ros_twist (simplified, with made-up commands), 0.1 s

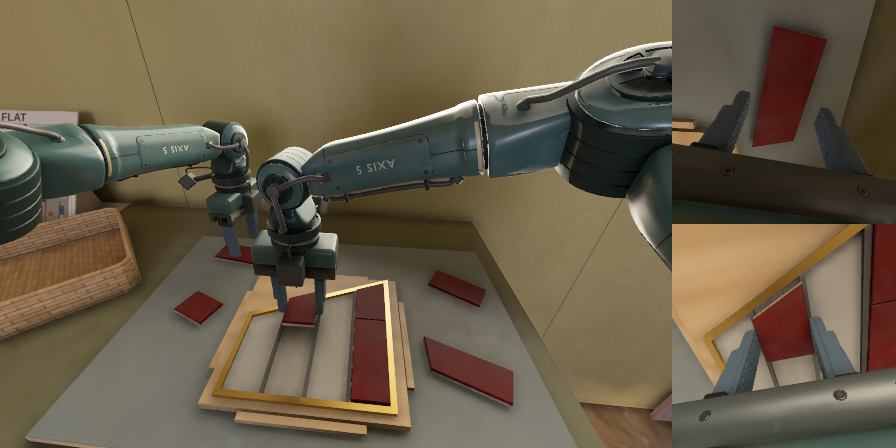R 437 50 60, 0 0 -100, -10 -99 0, 48. L 615 186 57, 0 0 -100, 96 -28 0, 63. Base. Camera 119 -1 398, 85 -1 -52, -1 -100 0

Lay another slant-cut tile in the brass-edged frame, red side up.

right_twist: {linear: {x: 0.000, y: 0.000, z: 0.000}, angular: {x: 0.00, y: 0.00, z: 0.00}}
right_gripper: {position: 0.040}
left_twist: {linear: {x: 0.001, y: 0.000, z: -0.005}, angular: {x: -0.01, y: -0.03, z: 0.02}}
left_gripper: {position: 0.063}
cmd_vel: {linear: {x: 0.000, y: 0.000}, angular: {z: 0.00}}
